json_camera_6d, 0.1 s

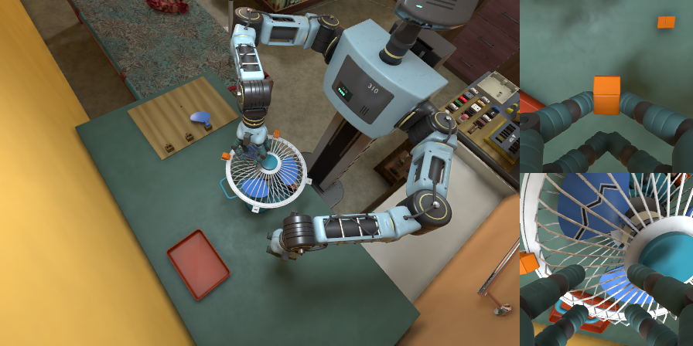R -28 -56 790, -8 62 78, 94 31 -16, 31, tips 19 -24 131, 19 24 131, -19 23 131, -19 -23 131. L 61 226 757, -11 43 90, 96 27 -1, 12, tips 18 14 129, 19 -14 130, -19 -3 130, -19 6 130. Base. Camera 971, 11 -43 -89
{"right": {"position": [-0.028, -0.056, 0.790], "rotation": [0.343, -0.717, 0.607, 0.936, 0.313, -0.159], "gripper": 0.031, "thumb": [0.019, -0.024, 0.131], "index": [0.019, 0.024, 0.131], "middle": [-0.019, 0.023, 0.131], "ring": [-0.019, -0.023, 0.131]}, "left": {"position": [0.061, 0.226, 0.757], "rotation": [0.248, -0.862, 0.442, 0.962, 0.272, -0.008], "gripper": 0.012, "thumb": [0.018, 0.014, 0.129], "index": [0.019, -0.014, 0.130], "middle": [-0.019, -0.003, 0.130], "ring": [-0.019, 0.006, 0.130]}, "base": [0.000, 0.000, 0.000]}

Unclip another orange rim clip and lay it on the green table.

{"right": {"position": [-0.056, -0.063, 0.796], "rotation": [0.672, -0.551, 0.494, 0.730, 0.603, -0.321], "gripper": 0.031, "thumb": [0.019, -0.024, 0.131], "index": [0.019, 0.023, 0.132], "middle": [-0.019, 0.023, 0.131], "ring": [-0.019, -0.023, 0.131]}, "left": {"position": [0.060, 0.261, 0.813], "rotation": [0.248, -0.861, 0.444, 0.962, 0.272, -0.010], "gripper": 0.000, "thumb": [0.019, -0.014, 0.112], "index": [0.019, 0.028, 0.097], "middle": [-0.019, 0.037, 0.092], "ring": [-0.019, -0.033, 0.093]}, "base": [0.000, 0.000, 0.000]}
